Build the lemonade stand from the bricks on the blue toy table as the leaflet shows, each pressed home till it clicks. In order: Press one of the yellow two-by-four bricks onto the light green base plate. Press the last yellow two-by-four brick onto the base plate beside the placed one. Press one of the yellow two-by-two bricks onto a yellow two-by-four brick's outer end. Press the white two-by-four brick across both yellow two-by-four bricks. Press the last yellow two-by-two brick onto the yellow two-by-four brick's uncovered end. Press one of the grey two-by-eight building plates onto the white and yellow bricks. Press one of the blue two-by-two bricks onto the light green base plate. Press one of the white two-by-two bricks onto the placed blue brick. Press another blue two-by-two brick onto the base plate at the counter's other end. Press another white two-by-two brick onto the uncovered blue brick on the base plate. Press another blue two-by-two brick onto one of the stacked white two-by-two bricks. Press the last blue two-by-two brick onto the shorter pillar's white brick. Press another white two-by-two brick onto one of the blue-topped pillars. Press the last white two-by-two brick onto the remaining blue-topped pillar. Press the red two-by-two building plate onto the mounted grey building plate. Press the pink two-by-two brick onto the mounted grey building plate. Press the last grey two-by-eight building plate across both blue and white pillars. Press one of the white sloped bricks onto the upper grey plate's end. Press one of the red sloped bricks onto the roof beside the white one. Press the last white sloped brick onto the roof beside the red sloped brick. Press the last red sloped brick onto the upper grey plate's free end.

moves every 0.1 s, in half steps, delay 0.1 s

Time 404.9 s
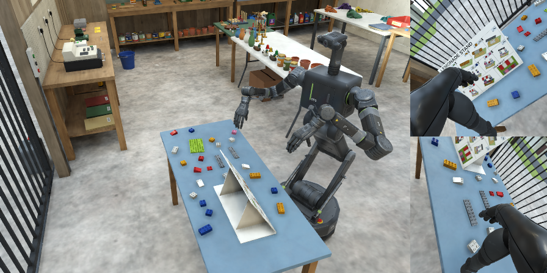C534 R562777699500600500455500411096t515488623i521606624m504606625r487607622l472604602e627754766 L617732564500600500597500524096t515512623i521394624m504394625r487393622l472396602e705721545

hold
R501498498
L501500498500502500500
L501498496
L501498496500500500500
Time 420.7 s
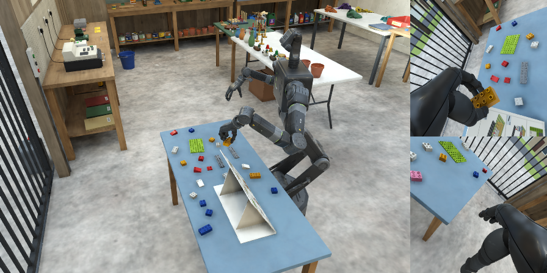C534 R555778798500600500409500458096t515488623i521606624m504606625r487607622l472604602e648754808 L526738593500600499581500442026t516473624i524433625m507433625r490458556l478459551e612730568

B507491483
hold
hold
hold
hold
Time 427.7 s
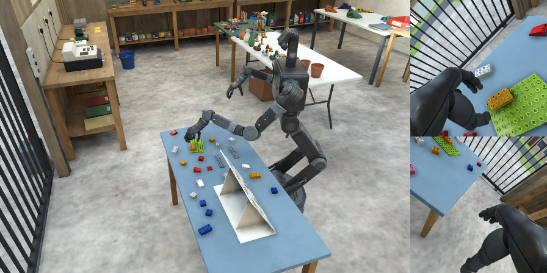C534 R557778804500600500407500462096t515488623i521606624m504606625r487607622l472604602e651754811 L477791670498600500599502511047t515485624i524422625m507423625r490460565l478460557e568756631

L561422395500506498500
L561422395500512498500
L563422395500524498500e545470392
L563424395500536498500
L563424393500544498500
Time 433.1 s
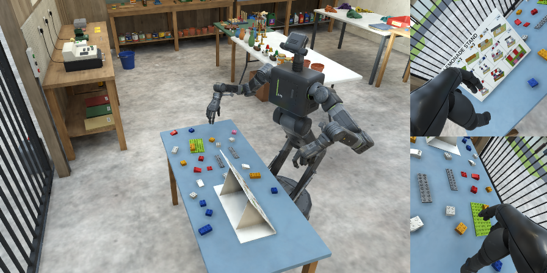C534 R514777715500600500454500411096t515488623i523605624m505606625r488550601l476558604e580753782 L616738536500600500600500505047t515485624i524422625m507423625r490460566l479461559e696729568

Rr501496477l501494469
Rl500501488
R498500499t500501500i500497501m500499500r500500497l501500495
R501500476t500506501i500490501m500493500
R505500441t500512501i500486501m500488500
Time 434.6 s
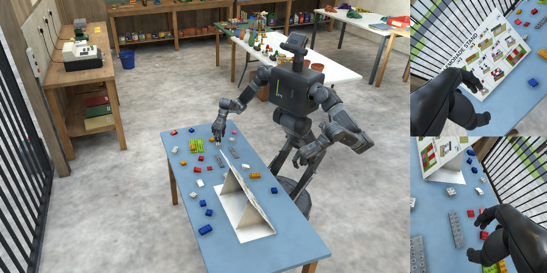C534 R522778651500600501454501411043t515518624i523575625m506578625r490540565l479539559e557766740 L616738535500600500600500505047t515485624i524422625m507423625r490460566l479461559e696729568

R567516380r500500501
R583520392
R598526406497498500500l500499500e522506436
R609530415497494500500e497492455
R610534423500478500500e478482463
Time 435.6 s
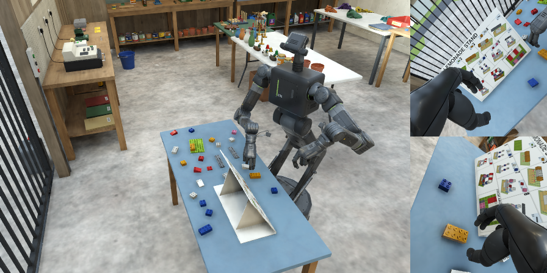C534 R568796604499600501492501400047t515516624i524577625m506578625r490540566l478539560e559766705 L616738535500600500600500505047t515485624i524422625m507423625r490460566l479461559e696729568

R512552494498480499500
hold
R498504503498498499500
R499498502
hold
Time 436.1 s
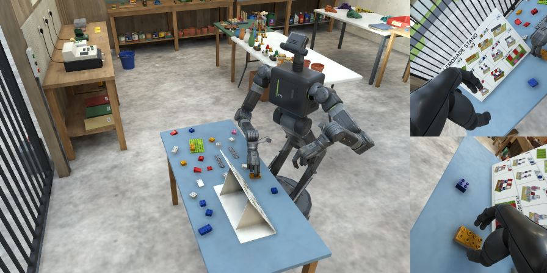C534 R571805602500600500505500400047t515516624i524577625m506578625r490540566l478539560e561766703 L616738535500600500600500505047t515485624i524422625m507423625r490460566l479461559e696729568

hold
hold
R499498504
hold
R498500503
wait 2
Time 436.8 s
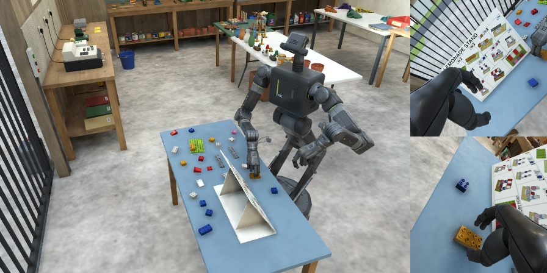C534 R571805602500600500505500400047t515516624i524577625m506578625r490540566l478539560e561766704 L616738535500600500600500505047t515485624i524422625m507423625r490460566l479461559e696729568

hold
R502512501500498500500t500504500i500496500m500496500
R503524500t500505500i500495500m500495500
R503530500t500505500i500495500m500495500
R500522500t500504500i500495500m500495500
R500512503t500504500i500495500m500495500
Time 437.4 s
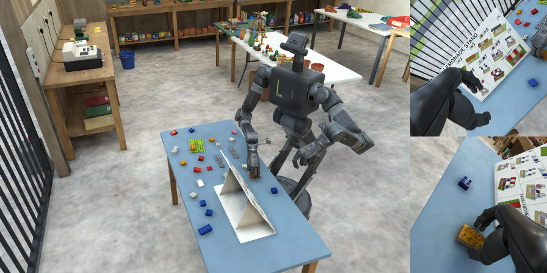C534 R571809602500600501506501400038t515520624i523573625m506573625r490540566l478539560e562767704 L616738535500600500600500505047t515485624i524422625m507423625r490460566l479461559e696729568

Rt500504500i500495500m500495500
Rt500504500i500495500m500495500
R499498502t500499500i500499500m500498500
Rt501512497i499495498m500495498r500500498l501501499
Rt502525493i499489497m499490496r500500497l501500497
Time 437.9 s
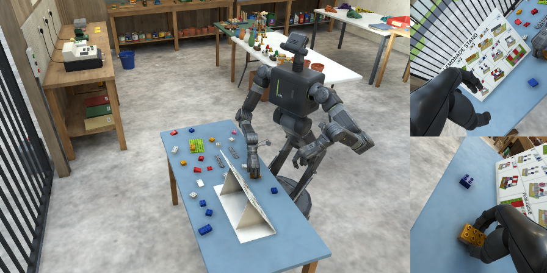C534 R572811602500600500506500400029t515523625i524567626m506567626r490540566l478539560e562767704 L616738535500600500600500505047t515485624i524422625m507423625r490460566l479461559e696729568

Rt503534488i498484495m499486494r500500497l501500497
Rt503532488r500500497
Rt503533487i498482494m500484493r500500497l501500497
Rt503532488r500500497
Rr500500497l500500498
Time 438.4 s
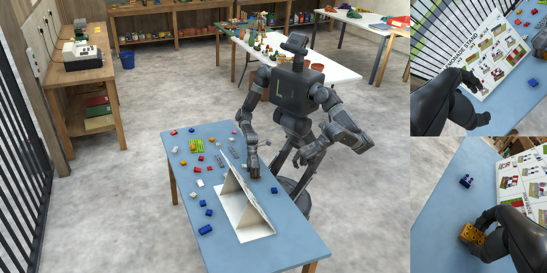C534 R572811602500600500506500400026t515526624i524567625m506567625r490540562l479539556e562767704 L616738535500600500600500505047t515485624i524422625m507423625r490460566l479461559e696729568

R499482502498502499500r500500497l500500498
R499452502498508499500
R483430515500518500500r500501498l500501498
R455426541500530500500
R427444568500538500500
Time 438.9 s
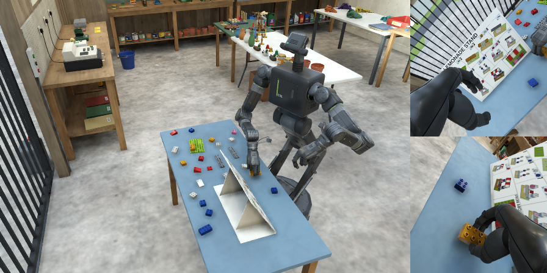C534 R571803603500600500500500400026t515526624i524566625m507567625r490540558l479539553e561767704 L616738535500600500600500505047t515485624i524422625m507423625r490460566l479461559e696729568

R411470583500540500500t504533487r499501499l500501499
R403490589501540498500
R399498591501540498500
R399500591500540500500r500502499l500501500
R400500590502540501500
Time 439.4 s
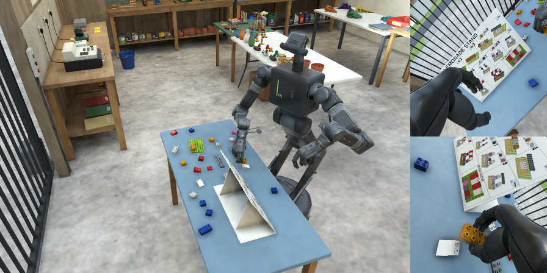C534 R549795623501600499466500406025t515526624i524566625m507567625r490541557l478541551e557768722 L616738535500600500600500505047t515485624i524422625m507423625r490460566l479461559e696729568

R402500591502540501500
R399500591502540501500
R399500591500538500500e488482564
R399500591500540500500e487480559
R401500592500540500500
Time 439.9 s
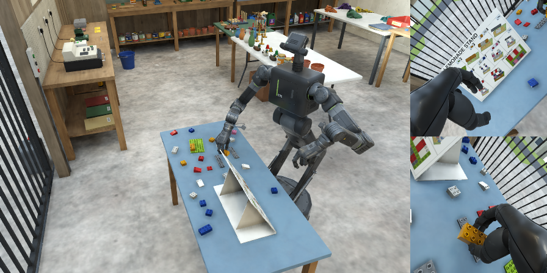C534 R523796645500600499436500423025t515526624i524566625m507567625r490543556l478542551e555765740 L616738535500600500600500505047t515485624i524422625m507423625r490460566l479461559e696729568

R400500590502540501500
R400500590502540501500
R399500591500540500500
R398500593500540500500t505533487m498483493
R402500591500540500500
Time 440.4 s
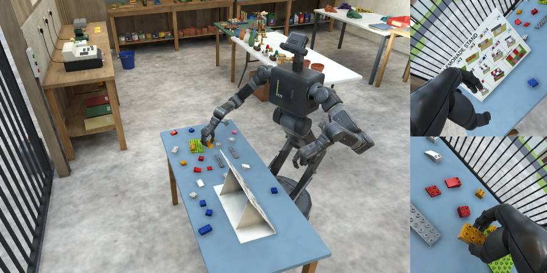C534 R498796668500600499413500450025t515526624i524566625m507567625r490543556l478542551e553760751 L616738535500600500600500505047t515485624i524422625m507423625r490460566l479461559e696729568

R400502590500540500500
R403510589502538501500
R417520575502534501500
R444532553502526501500
R469530527500514500500
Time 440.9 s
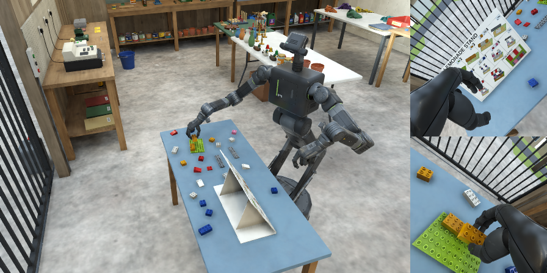C534 R474798690501600500402501481025t516526624i524566625m506566625r490543556l478542551e550757754 L616738535500600500600500505047t515485624i524422625m507423625r490460566l479461559e696729568

R489518511
hold
hold
hold
hold
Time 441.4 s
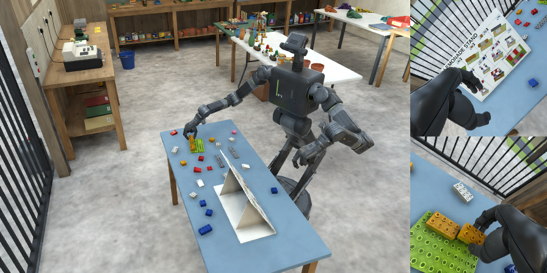C534 R470802694501600499401501487025t516526624i524566625m506566625r490543556l478542551e550758753 L616738535500600500600500505047t515485624i524422625m507423625r490460566l479461559e696729568

hold
R498500499
hold
hold
R500498500
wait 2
R503510502500500503500
R504522505500498503500
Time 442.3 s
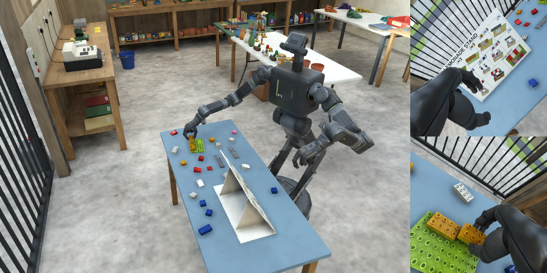C534 R470802693500600500401500487025t516526624i524566625m506566625r490543556l478542551e550758752 L616738535500600500600500505047t515485624i524422625m507423625r490460566l479461559e696729568

R503526502
R501520498
R502514497
R501508498
R500506500
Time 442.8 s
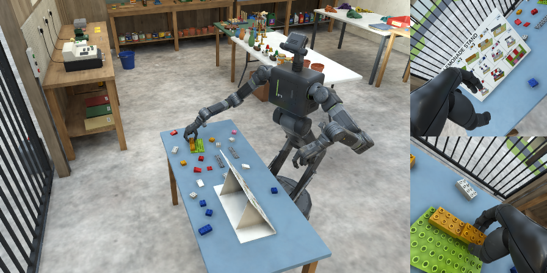C534 R471808693499600500401499486025t516526624i524566625m506566625r490543556l478542551e552759752 L616738535500600500600500505047t515485624i524422625m507423625r490460566l479461559e696729568

R500508500
hold
hold
R500510503t503533487m499484493e499496504
R503518502498500499500
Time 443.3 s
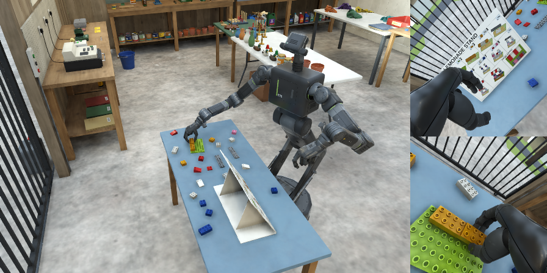C534 R471808693499600500401499486025t516526624i524566625m506566625r490543556l478542551e552759752 L616738535500600500600500505047t515485624i524422625m507423625r490460566l479461559e696729568

R503524502500500497500
R505528504
R505530504
R505532504
R505528504
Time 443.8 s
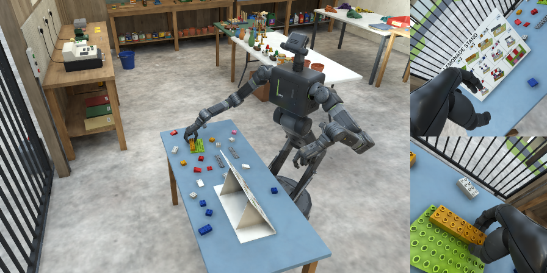C534 R470810693499600499401499486025t516526624i524566625m506566624r490543556l478542551e552759752 L617738535500600500600500505047t515485624i524422625m507423625r490460566l479461559e696729568

hold
hold
R503520502t502525492i498487497m500488496
R503514502501500498500t501509498i499496499m500496499
R502506501t500499500i500501500m500501500
R500500503500500500500t500499500
